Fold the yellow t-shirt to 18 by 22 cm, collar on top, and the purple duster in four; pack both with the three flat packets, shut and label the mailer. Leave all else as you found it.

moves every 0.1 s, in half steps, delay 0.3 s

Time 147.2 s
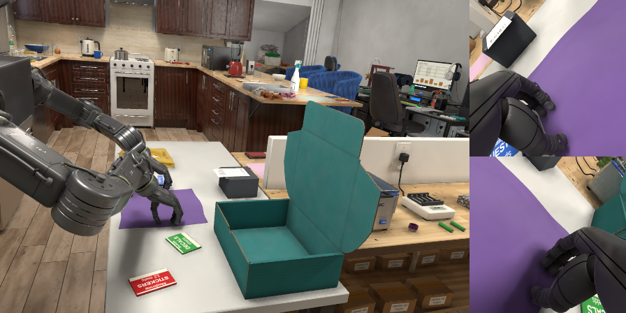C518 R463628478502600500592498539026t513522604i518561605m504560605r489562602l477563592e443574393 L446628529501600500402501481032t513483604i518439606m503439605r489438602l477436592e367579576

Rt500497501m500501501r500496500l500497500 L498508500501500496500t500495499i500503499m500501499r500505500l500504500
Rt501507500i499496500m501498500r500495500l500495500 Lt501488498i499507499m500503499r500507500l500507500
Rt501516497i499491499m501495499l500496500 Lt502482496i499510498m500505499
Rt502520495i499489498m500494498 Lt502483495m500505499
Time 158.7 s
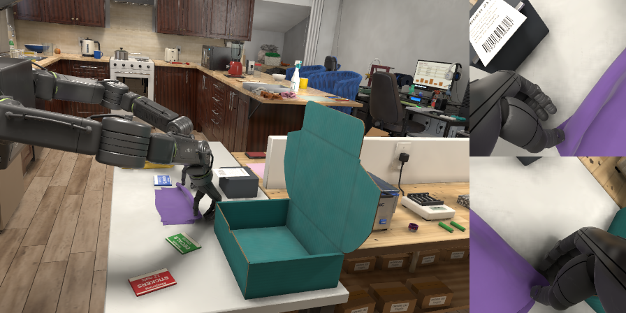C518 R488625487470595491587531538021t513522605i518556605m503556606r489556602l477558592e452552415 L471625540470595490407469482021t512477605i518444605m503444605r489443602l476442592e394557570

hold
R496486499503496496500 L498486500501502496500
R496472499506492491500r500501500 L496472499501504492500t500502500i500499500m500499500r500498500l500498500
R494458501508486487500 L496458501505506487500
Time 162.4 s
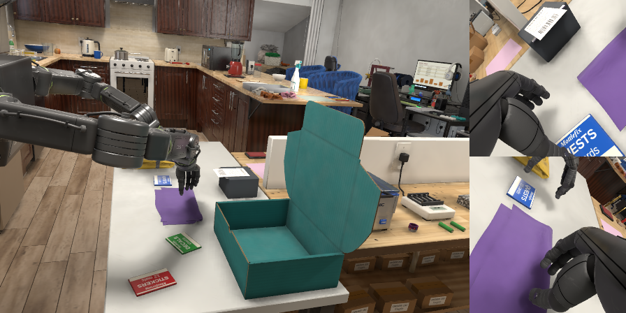C518 R471614504500600500502500600027t513520604i518559605m503559605r489559602l477561592e452551411 L451615554500600500402500481076t513505605i518416606m503417606r490416602l477419589e364552586

R486538518504468501500 L479534502500496498500
R489536514504474501500 L484530501500496498500
R492530509504482499500 L486524499
R495518505502488498500 L492514499
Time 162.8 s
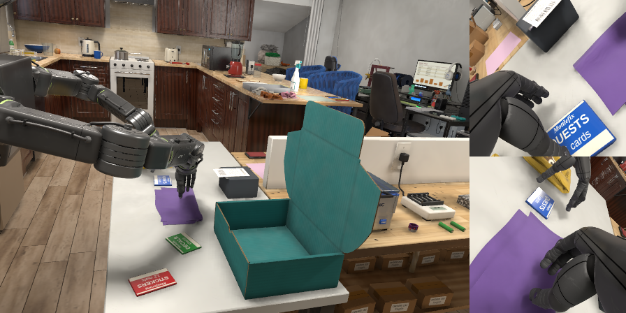C518 R468619508499600501481499598026t513520604i518559605m503559605r489559602l477561592e451557417 L447620555501600500402501478080t513507604i518415605m503415606r490414602l477415587e361554586

hold
hold
hold
L498498498
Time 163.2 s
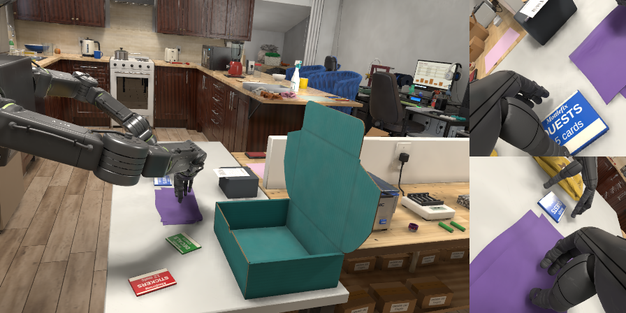C518 R467624510499600502471498596026t513520604i518559605m503559605r489559602l477561592e449563421 L445624555501600500403501477079t513507604i518415606m503415606r490414602l476415587e360556586

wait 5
R498504498 L499502496500498498500
R498510498 L499506496
R498514498498500500500 L499510496
R498516498 L498512498
R498516498 L498512498
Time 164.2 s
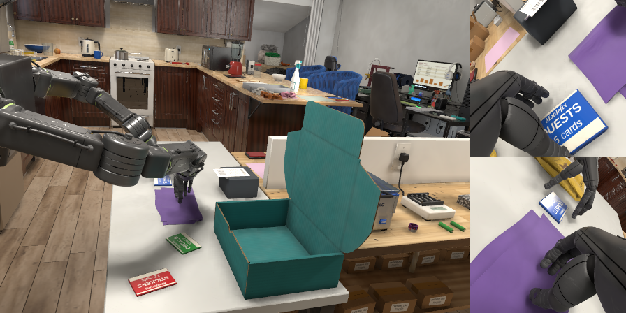C518 R467625510499600502470498595026t513520604i518559605m503559605r489559602l477561592e449564422 L445624555502600500403502476079t513507604i518415606m503415606r490414602l476415587e360556586

R498514498 L499512496502500498500
R498510498 L499508496
hold
hold
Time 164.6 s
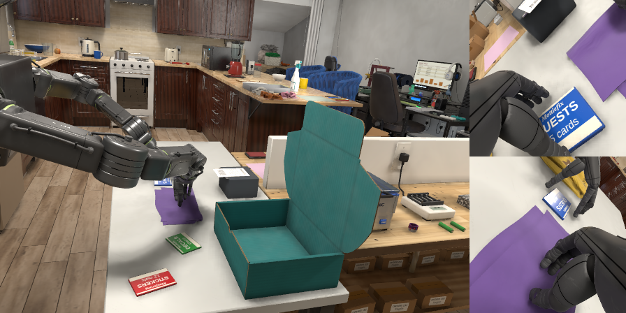C518 R467627510499600501470499596026t513520604i518559605m503559605r489559602l477561592e448565422 L445627555502600500403502476079t513507604i518415606m503415606r490414602l476415587e360557586

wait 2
R498504498500500500500
Rt500502500m500499500r500496500l500496500 Lt500495500i500503500m500504500r500504500l500503502
Rt501509498i500496499m500497499r500495500l500495500 Li500503500
Rt501516496i500493499m500495499l500495500 Li500502500r500504500l500503502
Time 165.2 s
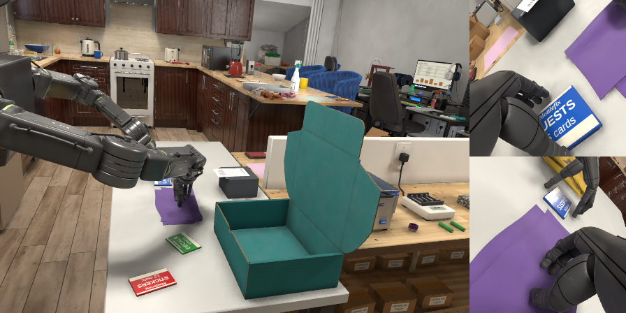C518 R467627510500600501471499596026t513520604i518559605m503559605r489559602l477561592e448565423 L445627555503600501403503476079t513507604i518415606m503415606r490414602l476415587e360557586

Rt501517495i500491498r500497500 Li500498499
Rm500496499r500498500l500498500 Li500497498
Rt500504499i500496499r500497500l500497500 Li500495498
Ri500498500m500498500r500497500 L498498498t500494501m500501500r500502500l500502501
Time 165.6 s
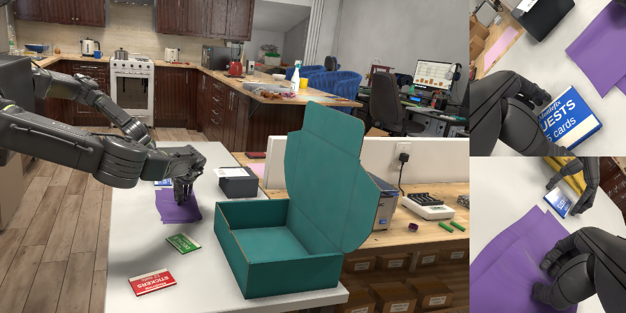C518 R467628510500600501471499596009t513532602i518554604m503555604r489554602l477556592e448565423 L445627555503600501403503476069t513502604i518421607m503419606r490419602l477419589e360557586

Rt500499501l500497500 Lt500497500i500494498l501500500
Rt500497502i500500501r500498500 Lt500496500i500500499m500504500r500504500l500502501
Rt500496502i500501501r500498500l500498500 Li500505499m500504500r500504500l500503501
Rt500495502m500500501 Lt500501500i500503499m500501500r500501500l500501501
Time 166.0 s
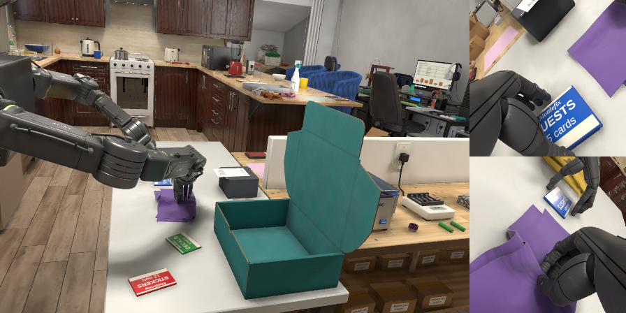C518 R467628510500600501470499596003t513536600i518551604m503552604r489551602l477553592e448565423 L445627555503600501403503476067t513500605i518420607m503419606r490420602l476419589e360557586

Rt500495502i500502501r500498500l500498500 Lt500493500i500496499m500501500l500501500
Lt500484499i500499500m500504499r500501500l500501500
Rt500496502 Lt501479498i500504501m500505499
Rr500499500 Lt500488500i500504501
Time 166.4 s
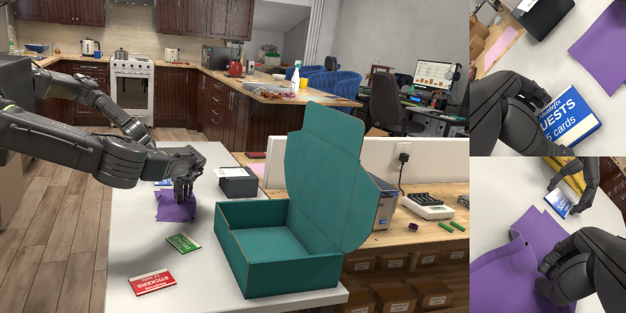C518 R467628510500600501471499596007t513532603i518550604m503552604r489549602l476550592e448565423 L445627555503600501403503476063t513497605i518422606m503422606r490423602l477421590e360557586

Rl501499500 Lt500495500i500503500m500504501r500504500l500501500
Rm500499500r500499500 Lm500504500
Li500501499
Rr500501500l500501500 Lt500496499i500503499m500505500r500502500l499500499
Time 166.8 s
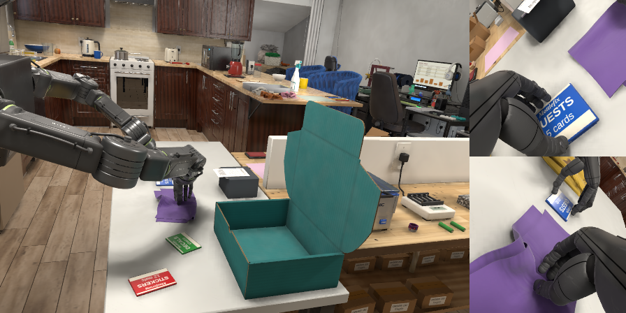C518 R467628510500600501471499596008t513531604i517551605m503552605r489548602l477549592e448565423 L445627555503600501403503476049t513485604i517422607m503425605r490425602l478426592e360557586

Rt499496501r500504500l500504500 Lt500493499i500504499m500505500r500503500l499500499
Rm500501501r500505500l500505500 Lt501492499i500504500m500506500l499500499
Rt499497501i500499501m500499501r500503500l500503500 Lt501491499i500503500l499499499
Rt500504499i500499500m500499500r500497500l500497500 Lt501490498i500504500l499498499
Rt501511497i500495499m500497499 Lt501489498i500505500m500503500l499497498
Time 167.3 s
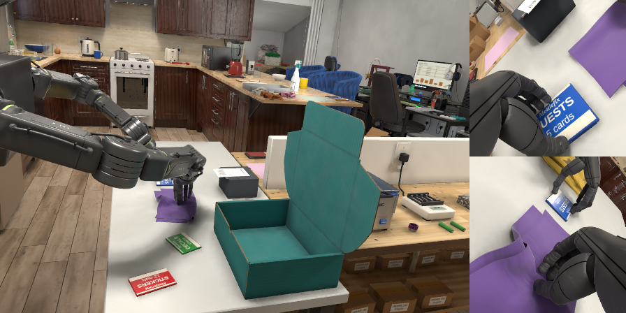C518 R467628510500600501471499596008t513531604i517551605m503551605r489548602l477550592e448565423 L445627555503600501403503476046t513485604i517426606m503428605r490428602l478430593e360557586

Rt501514495i500494497m500496498r500495500l500496500 Lt501489498l499497498
Rt501507498i500496499m500498500 Lt501491498i500505500l499497498
Rt500502500i500499500l500498500 Lm500501500l499497498
Rt500502499i500498500 Ll499497498
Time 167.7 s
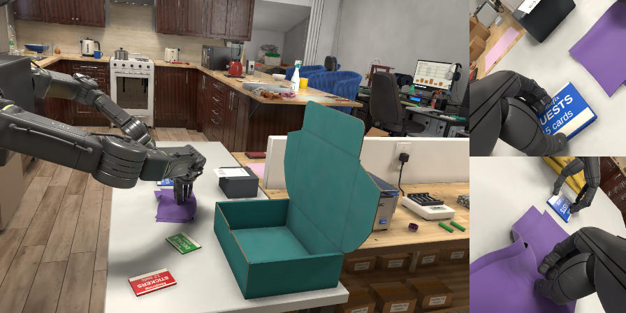C518 R467628510500600501471499596001t513536603i517549605m503550605r489548602l477549592e448565423 L445627555503600501403504476037t513480603i518427606m503432605r490430602l478432593e360557586

Rt501508497i500495498m500498499r500499500 Lt500499500i500501500l499497498
Rt501510496i500493498m500497499l500499500 Lt500495499i500507499m500506499r500505500l499502498
Rt501512496 Lt500494499i500508499m500507499r500508500l499504498
Rt501512495m500497499 Lt500492498i500509499l499505498
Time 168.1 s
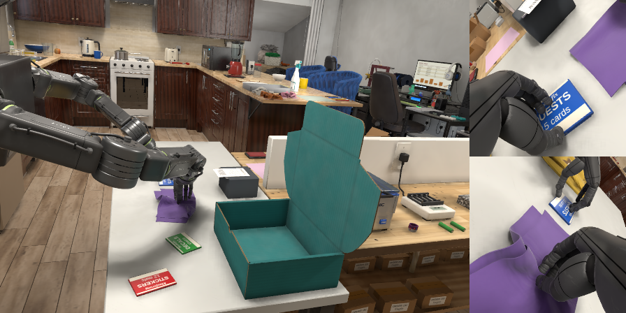C518 R467628510500600501471499596000t513536603i518549605m503549605r489546602l477547592e448565423 L445627555504600501403504476029t514473602i518430605m503434605r490430602l478432593e360557586

Ri499492497m501496499r500499500 Lt500493498i500509499m500505500r500506500l500504499
Rt501512495l500499500 Lt500494499i500508500m500504500r500505500l500504500
Li500507499m500504500
Lt500497500i500506500m500503500r500503500l500503500
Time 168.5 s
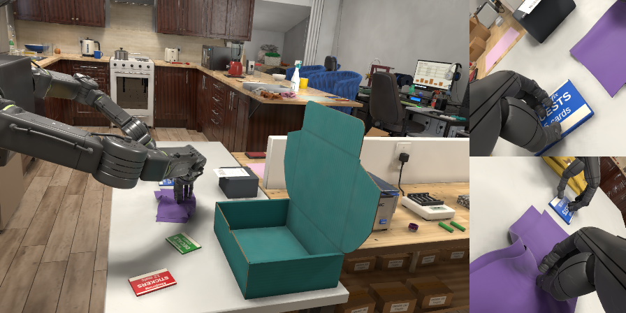C518 R467628510500600501471499596000t513537603i518549605m503548605r489545602l477547592e448565423 L445627555504600501403504476019t514468601i518434605m503440604r490437602l477436592e360557586

Lt500497499i500507499m500504500r500503500l500503500
Lt500497499r500503500l500503500
Lt500496499i500506499m500503500r500503500l500503500
Lm500503500r500503500l500503500
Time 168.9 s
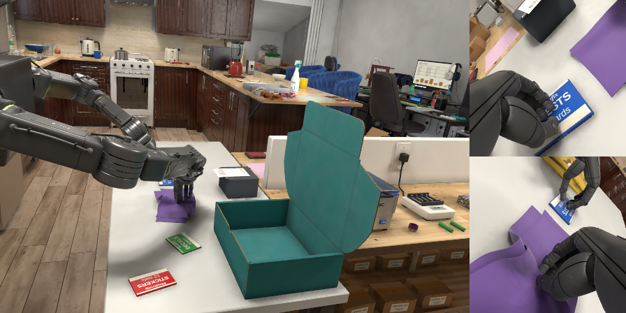C518 R467628510500600501471499596000t513537603i518549605m504548605r489544602l477546592e448565423 L445627555504600501403504476007t514462600i518440604m503445604r490442602l477440592e360557586

Li500504500
Lt500498500i500503500m500503500r500503500l500503500
Lt500498500i500503500
R498498498 L498498498500500500500t500498500m500502500r500502500l500502500
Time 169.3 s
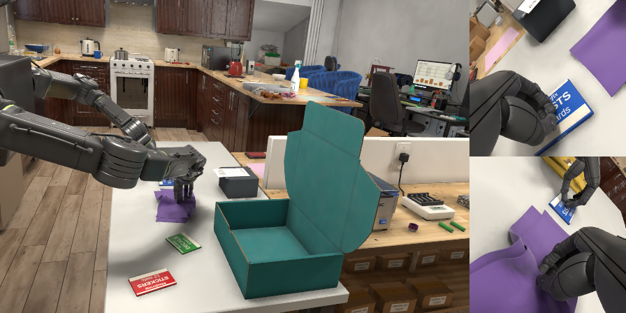C518 R467628510500600501471499596000t513537603i518549605m504548605r489544602l477546592e448565423 L445627555503600501403503476000t514458599i518445604m504448604r490445602l477443592e360557586

Lt500497499i500504499m500502499r500502500l500502500
Lr500502500l500502500
Lt500497499i500504499m500502500l500502500
R498500498
Lt500498499r499501500
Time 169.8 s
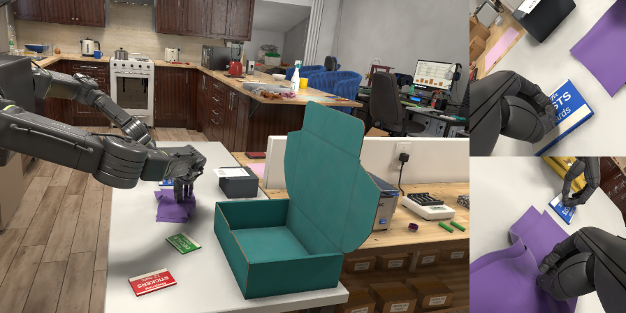C518 R467627510500600501470499596000t513537603i518549605m504547605r489544602l477546592e448565423 L445627555503600501403503476000t514456599i518448604m504452603r490449602l477448592e360557586

Lt499506503i500499501m500499501r499502500l500501500
Lt499510505m500500501r500504500l500503500
L500500498t499508505i500500502m500502502r500506500l500505500
Lt499504503i500501501m500503501r500506500l500505500
Lt500509502m500496501r500495500l500498500
L498498500t500512501i500502500m500494500l500494500
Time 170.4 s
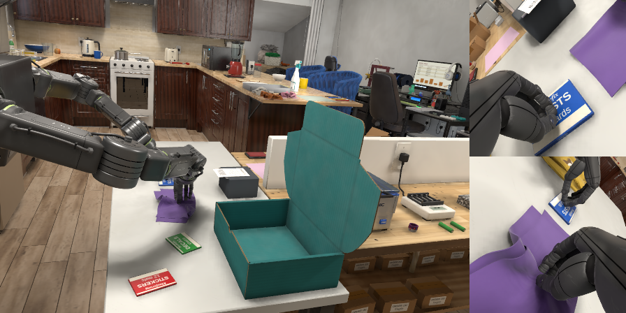C518 R467627510500600501470499596000t513537603i518549605m504547605r489544602l477546592e448565423 L445627555503600501403503476000t513460602i518448604m503452604r489452602l477450592e360557586

L498494500i500503500m500495500r500495500l500496500
L498490498t499516500i500497500m500493500r500494500l500493500
L498488498t499515499i500495500r500494500l500494500
Lt500505500
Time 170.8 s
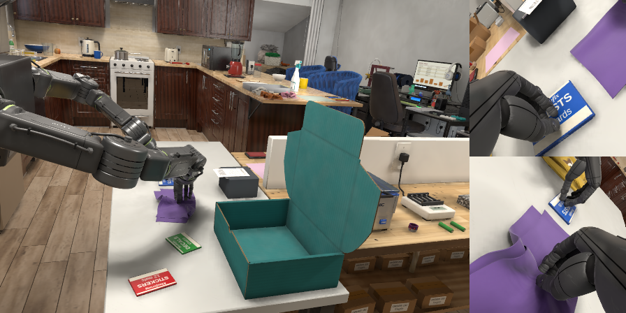C518 R467628510500600501470499596000t513537603i518549605m504547605r489544602l477546592e448565423 L445626555503600501403503476003t513465604i518449605m503451605r489451602l477450592e360557586

Lt500499500i500497500
Lt500495501
hold
Lt500498500
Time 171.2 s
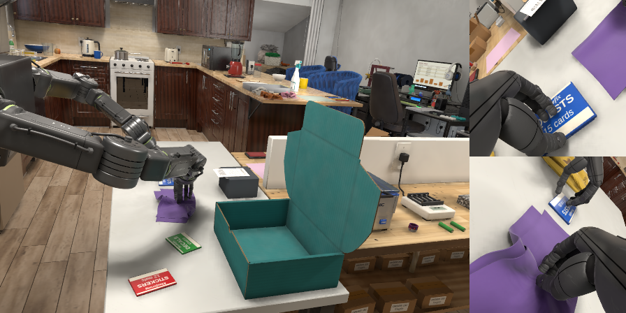C518 R467627510500600501470499596000t513537603i518549605m504547605r489544602l477546592e448565423 L445625555503600501403503476024t512482604i518446605m503445605r489445602l477443592e360557586

hold
Lt500503500i500497500m500497500r500497500l500497500
L502498498t500503500
Lt500505500i500495500m500495500r500495500l500495500
L505498497i500496500l500496500
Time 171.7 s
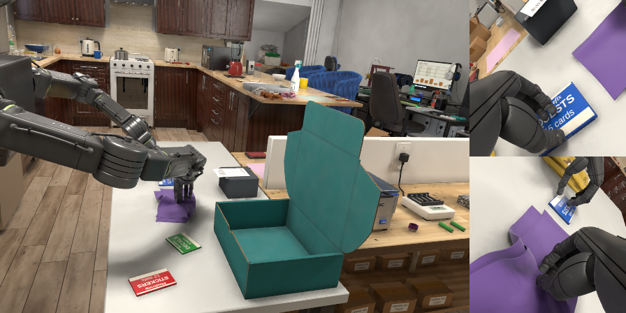C518 R467627510500600501470499596000t513537603i518549605m504547605r489544602l477546592e448565423 L445625555503600501403503476020t512477605i518445605m503444605r489444603l477443592e360557586

L505498497t500504500i500496500m500496500r500496500l500496500
L505498497500502500500t500504500i500496500m500496500r500496500l500496500
L505498497t500504500i500496500m500496500l500496500
L505498497t500505500i500495500m500496500r500496500l500495500
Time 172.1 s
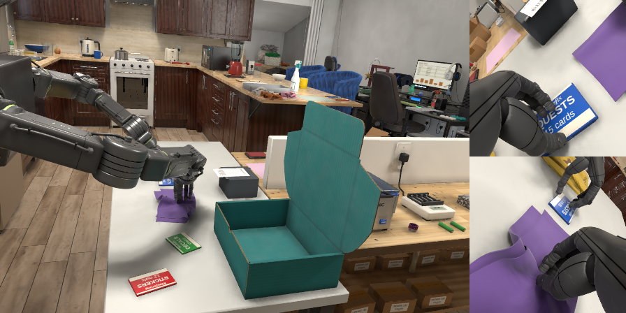C518 R467627510500600501470499596000t513537603i518549605m504547605r489544602l477546592e448565423 L446625555503600501403503476031t512482605i518439605m503439605r489438603l477437592e360557586

L505498497m500497500
L505498497t500505500i500495500m500495500r500495500l500496500
L504498499l500497500
L504498499500500502500t501506500i500495500m500495500r500494500l501497500
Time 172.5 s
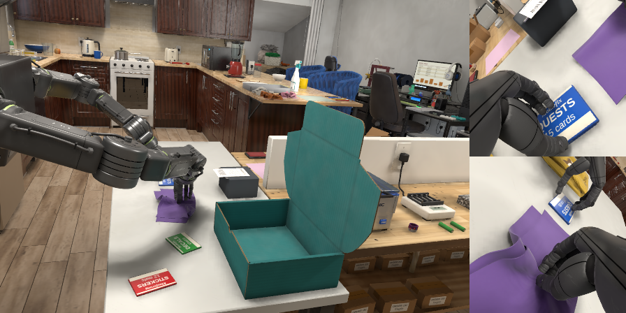C518 R467627510500600501470499596000t513537603i518549605m504547605r489544602l477546592e448565423 L447625555503600501403503477040t512486605i518434605m503434605r489434603l477432592e361557586

L504498499r500496500l500497500
L505498497t500506500i500495500m500495500r500495500l501497500
L505498497502502500500t500504500l500496499
L505498497t500506500i500495500m500494500r500495500l500495498
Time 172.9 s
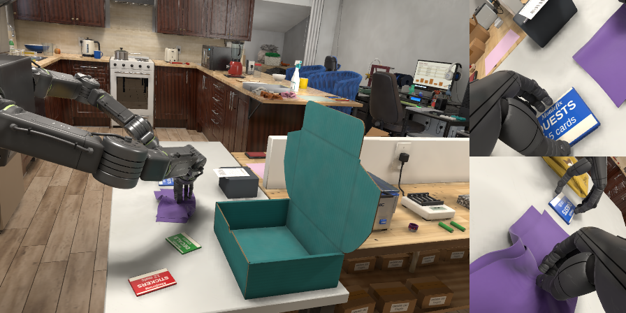C518 R467627510500600501470499596000t513537603i518549605m504547605r489544602l477546592e448565423 L448625555502600500403502477051t513493605i518428605m503429605r489428603l477427592e362557586

L505498497i500496500
L505498497t500506500i500494500m500494500r500494499l499494498
L505498497l499494498
L504498499t500505500i500495500m500495500r500494500l500494497
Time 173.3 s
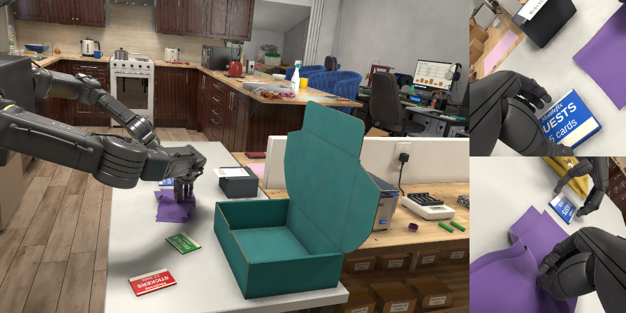C518 R467627510500600501470499596000t513537603i518549605m504547605r489544602l477546592e448565423 L449625554502600501403502478061t513498605i518424605m503424605r489424603l477425592e363557585

L504498499l500495498
hold
hold
hold
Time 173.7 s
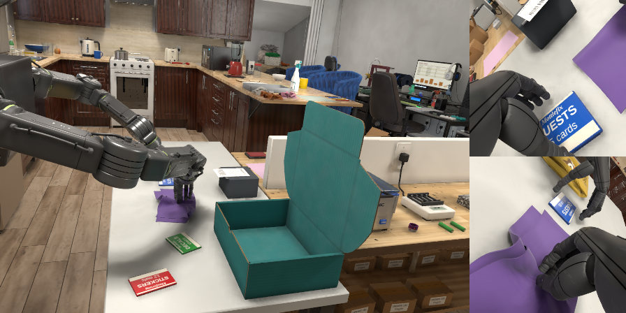C518 R467627510500600501470499596000t513537603i518549605m504547605r489544602l477546592e448565423 L450625554502600501402502478075t513504605i518417605m503417606r489416602l477419589e363557585

L498500498
L498504498
L498508498
L498512498
L498514498
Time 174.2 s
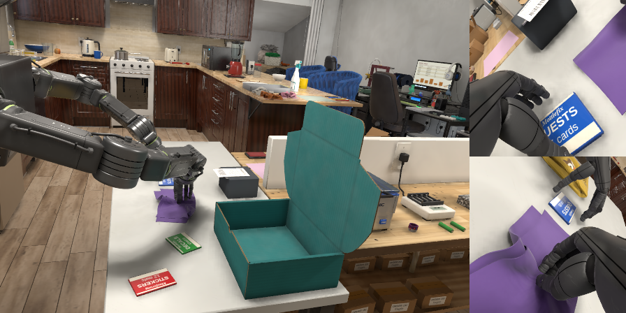C518 R467627510500600501470499596000t513537603i518549605m504547605r489544602l477546592e448565423 L450625554502600501402502478076t513505605i518417605m503417606r489416602l477417588e364557585

L498516498
L498512498
L498508498
hold
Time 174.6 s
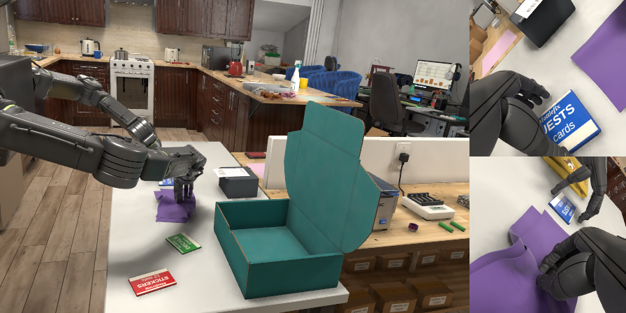C518 R467627510500600501470499596000t513537603i518549605m504547605r489544602l477546592e448565423 L450627554502600501403502478076t513505605i518417605m503417606r489416602l477417588e364558585

hold
Lt500498500i500502500m500502500r500502500l500502501
Lt500496501m500501500r500503500
Lt500492502i499504501m500502500
Lt500491501m500502500
L500502500500500500500r500504500l500503501
hold
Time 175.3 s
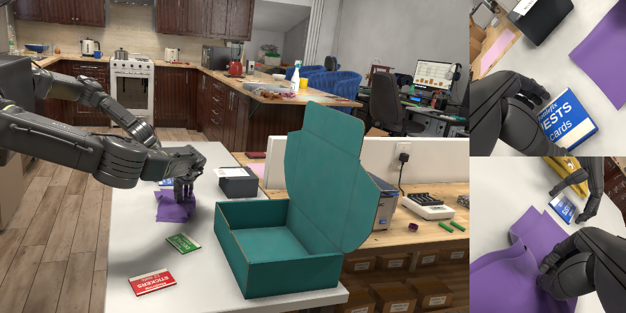C518 R467627510500600501470499596000t513537603i518549605m504547605r489544602l477546592e448565423 L450628554502600501403502478075t512505605i518419606m503417605r489418602l477418589e364559585

L500504500
Lt501493501i500501500m500501500
hold
Lr500501500l500501501
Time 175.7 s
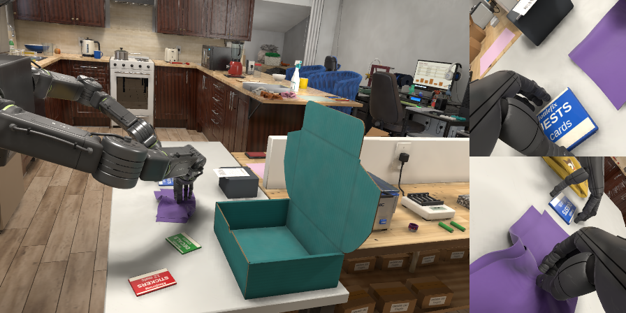C518 R467627510500600501470499596000t513537603i518549605m504547605r489544602l477546592e448565423 L450628554502600501402502478070t512502605i517421606m503419605r489422602l477421590e364559585

Lm500501500
Li500501500
Lr500501500
Lm500501500
Lt500493501
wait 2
Lt501492501i500501500m500501500
L500502498t501491501
hold
Li500501500m500501500
Lr500501500
hold
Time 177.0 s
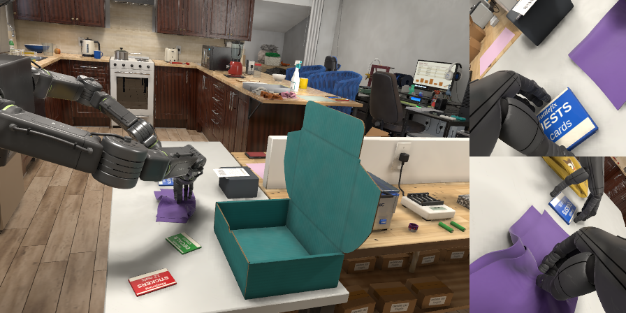C518 R467627510500600501470499596000t513537603i518549605m504547605r489544602l477546592e448565423 L450628554501600500402501478067t512501605i517423606m503420605r489423602l477422591e364559585

Lm500501500
Lt501493500l500501500
Li500501500
Lt501493500r500501500
Lt501493500i500502499m500501500
Lt501493500m500502500r500502500l500501501
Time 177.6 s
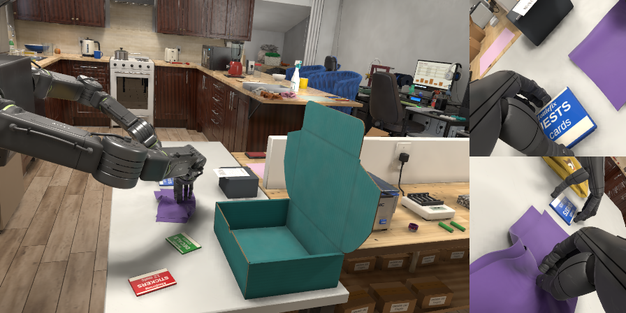C518 R467627510500600501470499596000t513537603i518549605m504547605r489544602l477546592e448565423 L450628554501600500402501478064t512499605i517423606m503422605r489424602l477423591e364558584

Lt501492500i500503500r500502500
Lt501491500i500504500m500503500r500503500l500503501
Li500505500m500503500r500503500l500503500
Lt501491500r500501500
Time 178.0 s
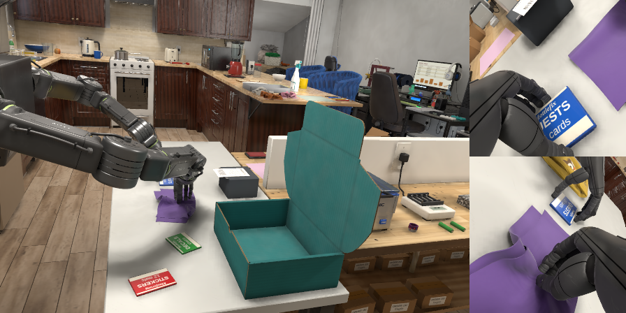C518 R467627510500600501470499596000t513537603i518549605m504547605r489544602l477546592e448565423 L450628554501600500402501478062t512497605i517424606m503422605r489425602l477423591e364558584

Lt501490500l500501500
R498494498 L498498500m500502500l500501500
R498490498 L498494500
R500482498 L500490500t500489500i500505500
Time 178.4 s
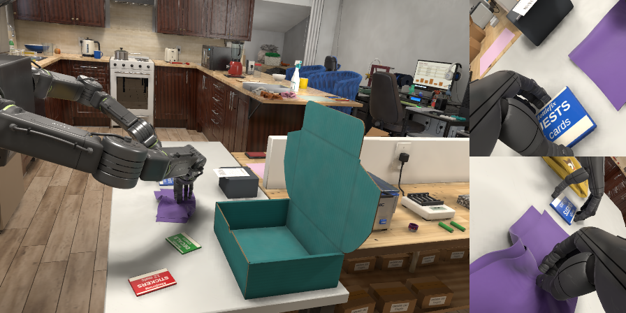C518 R467627510500600501470499596000t513537603i518549605m504547605r489544602l477546592e448565423 L450628554501600500402501478060t512497605i517425605m503425605r489427602l477427592e364559584

R500478498 L500484498m500503500
R498472498 L498478498
R498468498 L498474498
R498464498 L498472498
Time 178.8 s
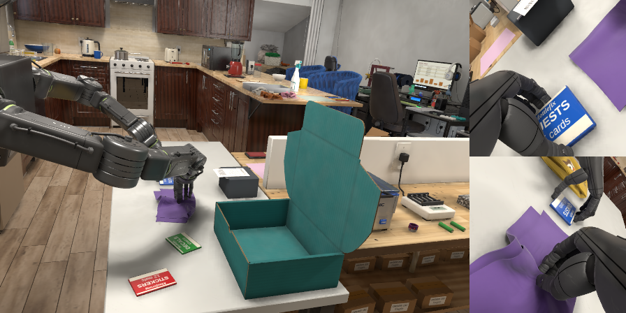C518 R467626510500600501470499596000t513537603i518549605m504547605r489544602l477546592e448564422 L450627554502600501402502478059t513496604i517425605m503424605r489426602l477428592e364558585

R498458498i499491497 L498470498
R498454498 L498468498
R498450498r500499500 L498464498
R498446498t501513495 L498460498
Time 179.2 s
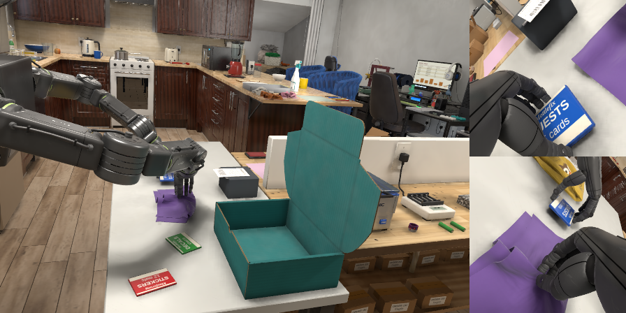C518 R467622510500600501471499596000t513537603i518549605m504547605r489544602l477546592e449562421 L450624554502600501402502478059t512496604i517425605m503424605r489427602l477428592e363557585

R498442498e507466495 L498456498
R498440498t502513494m500496498l500499500 L498454498
R498438498i500490496 L498454498e502478502
R498438498 L498452498
